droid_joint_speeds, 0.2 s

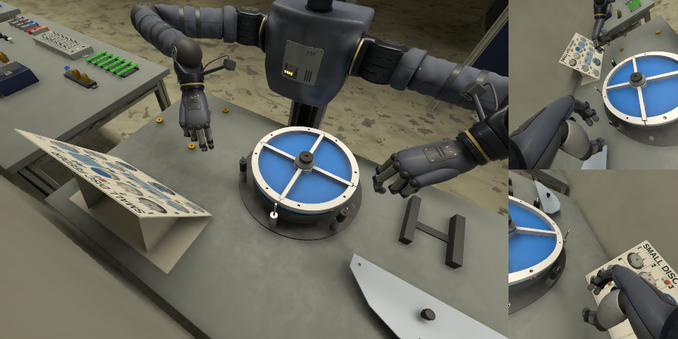R joints 100 53 -90 122 79 -60 36, 483 -113 167, 0 3 -100, 78 62 2, 32, tips 15 24 124, 24 70 125, 6 70 125, -10 40 66, -21 39 59. L joints 102 82 -79 105 119 -80 -33, 441 350 243, 1 0 -100, -50 87 0, 29, tips 15 -25 124, 23 -69 126, 6 -68 125, -10 -40 66, -21 -39 59. Torso joints 603. Base. Camera 815 230 641, -52 -30 -80, -51 86 1

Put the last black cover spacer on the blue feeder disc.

[-0.09, 0.55, 0.05, -0.14, 0.17, 0.02, -0.49, 0.67, 0.000, 0.000, 0.000, 0.000, 0.000, 0.000, 0.000, 0.000, 0.000, 0.000, 0.000, 0.000, 0.000, 0.000, 0.000, -0.02, 0.01, -0.01, 0.03, -0.01, 0.03, 0.00, 0.70, 0.000, 0.000, 0.000, 0.000, 0.000, 0.000, 0.000, 0.000, 0.000, 0.000, 0.000, 0.000, 0.000, 0.000, 0.000, 0.012, 0.000, 0.000, 0.00]
